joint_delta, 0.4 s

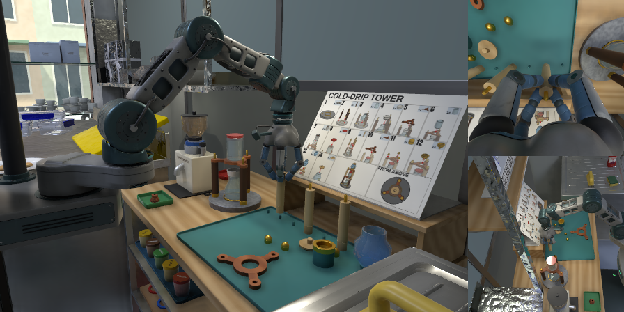R joints 44 -44 36 85 0 59 -47, 628 -111 907, 0 0 -100, 68 73 0, 21, tips 0 -19 157, 20 0 157, 0 20 156, -20 0 157. Torso joints 584. Base. Camera 19 -871 1192, 49 84 -23, 86 -50 0

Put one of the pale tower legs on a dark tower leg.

R515448353590501558536485t500505498i493500497m500493497r507500497 B500500500
